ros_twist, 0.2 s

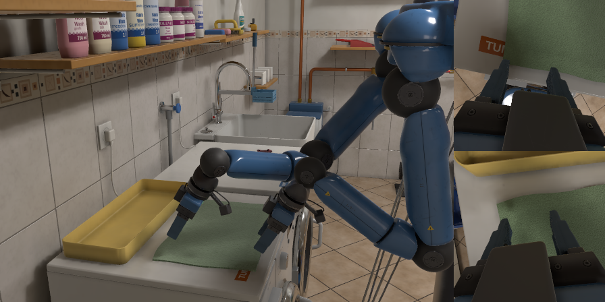R 630 186 923, 50 -3 -86, 5 -100 6, 61. L 395 192 917, 51 -3 -86, 6 -100 6, 60. Base. Camera 193 1235 1471, 26 -92 -29, -96 -27 -2

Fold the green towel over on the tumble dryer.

right_twist: {linear: {x: 0.000, y: 0.000, z: 0.000}, angular: {x: 0.00, y: 0.00, z: 0.00}}
right_gripper: {position: 0.061}
left_twist: {linear: {x: 0.000, y: 0.000, z: 0.000}, angular: {x: 0.00, y: 0.00, z: 0.00}}
left_gripper: {position: 0.060}
cmd_vel: {linear: {x: -0.001, y: 0.089}, angular: {z: 0.00}}
